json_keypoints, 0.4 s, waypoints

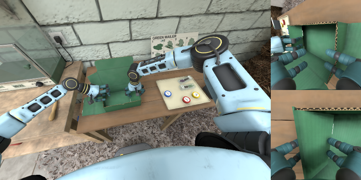R 479 -87 41, 0 0 -100, -1 100 0, 53, tips 19 -35 118, 19 34 117, -19 35 118, -19 -36 118. L 476 92 84, 2 -69 -72, 0 72 -70, 41, tips 19 29 113, 19 -29 113, -19 -29 113, -19 29 113. Base. Head -12 54. Camera 122 -16 593, 57 -12 -81, -21 -98 0
{"right": {"points": [478.6, -87.0, 160.7, 479.4, -123.2, 40.5, 478.4, -49.9, 40.8], "thumb": [18.6, -35.5, 118.0], "index": [18.6, 34.1, 117.2], "middle": [-18.6, 35.1, 118.1], "ring": [-18.6, -35.7, 118.1]}, "left": {"points": [473.7, 175.4, 170.4, 475.6, 114.0, 62.9, 475.9, 70.0, 105.4], "thumb": [18.6, 28.6, 112.8], "index": [18.6, -28.7, 112.9], "middle": [-18.6, -28.5, 113.3], "ring": [-18.6, 28.8, 113.0]}, "base": [0.0, 0.0, 0.000], "head": [-0.210, 0.943]}

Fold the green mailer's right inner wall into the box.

{"right": {"points": [479.9, -93.4, 136.2, 480.2, -107.3, 16.2, 479.8, -79.2, 16.2], "thumb": [18.6, -15.5, 109.7], "index": [18.6, 8.1, 105.5], "middle": [-18.6, 8.2, 107.0], "ring": [-18.6, -6.5, 105.1]}, "left": {"points": [474.0, 174.9, 162.0, 474.6, 112.6, 54.6, 475.4, 67.7, 99.5], "thumb": [18.6, 34.0, 114.1], "index": [18.6, -30.0, 113.5], "middle": [-18.6, -28.3, 113.2], "ring": [-18.6, 37.6, 115.4]}, "base": [-0.3, 0.0, 0.000]}
